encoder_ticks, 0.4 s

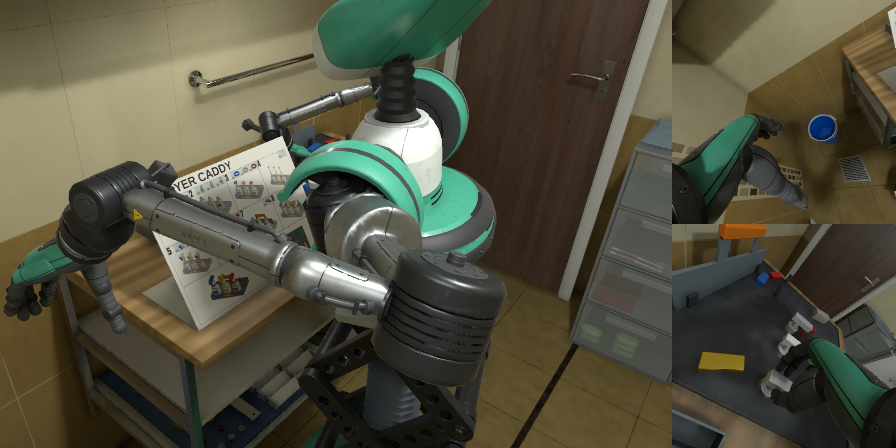R joints 88 70 -107 92 59 -94 136, 426 -496 68, -2 -1 -100, -30 -95 1, 26, tips 15 26 125, 24 67 125, 6 68 125, -10 41 66, -22 39 59. L joints 75 132 -56 132 109 -59 6, 301 437 335, -1 0 -100, -100 0 1, 96, tips 15 12 123, 21 -106 124, 4 -106 125, -12 -107 122, -28 -104 102. Torso joints 294. Base. Camera -162 834 797, 27 -81 -52, -94 -34 4
3047,2839,831,3098,2724,977,3594,26,15,26,125,24,67,125,6,68,125,-10,41,66,-22,39,59,2899,3547,1413,3551,3287,1379,2116,96,15,12,123,21,-106,124,4,-106,125,-12,-107,122,-28,-104,102,294,0,0,2048

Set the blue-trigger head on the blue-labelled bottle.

3039,2836,830,3094,2723,986,3598,2,15,35,125,24,60,125,6,60,125,-10,40,66,-21,40,59,2899,3547,1413,3551,3287,1379,2116,96,15,12,123,21,-106,124,4,-106,125,-12,-107,122,-28,-104,102,294,0,0,2048
